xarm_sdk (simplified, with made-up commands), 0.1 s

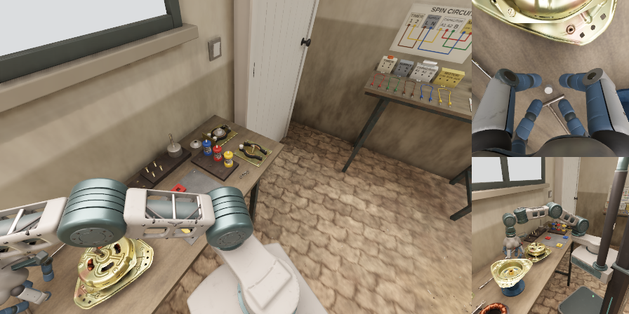R 358 527 914, 0 -1 -100, -65 76 -1, 46, tips 0 -32 158, 33 0 157, 0 33 157, -33 0 157. Base. Camera 10 124 1532, 60 -34 -73, -49 -87 0
arm.set_servo_cartesian([357.8, 527.4, 913.8, -179.5, -0.3, -139.1])
arm.set_gripper_position(246)
arm.move_thumb(0.0, -32.4, 157.9)
arm.move_index(32.5, 0.0, 157.2)
arm.move_middle(0.0, 33.0, 157.1)
arm.move_ring(-33.0, 0.0, 157.2)
base.move(0.0, 0.0, 0.0)

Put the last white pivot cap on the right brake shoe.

arm.set_servo_cartesian([354.8, 528.0, 906.8, -180.1, -0.1, -138.7])
arm.set_gripper_position(243)
arm.move_index(33.1, 0.0, 157.5)
arm.move_middle(0.0, 32.1, 156.8)
arm.move_ring(-33.8, 0.0, 157.2)
base.move(0.2, 0.0, 0.0)
